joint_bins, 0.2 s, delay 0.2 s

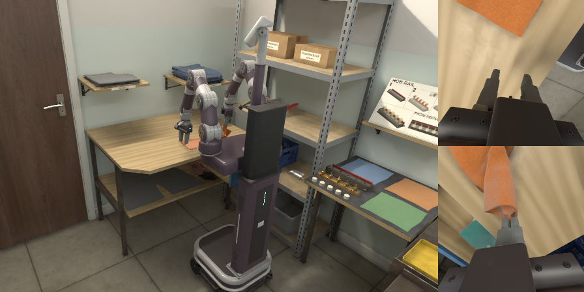R joints 8 26 6 115 3 28 -76, 440 -240 932, 9 1 -100, 90 -42 8, 2. L joints -12 20 27 106 -3 23 -63, 423 119 890, 9 0 -100, -97 -21 -9, 38. Torso joints 678. Base. Camera -1127 1117 1744, 69 -58 -43, -62 -78 6

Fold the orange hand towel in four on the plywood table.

135 137 131 122 128 124 93 0 116 135 128 121 121 127 133 103 128 128 128 128
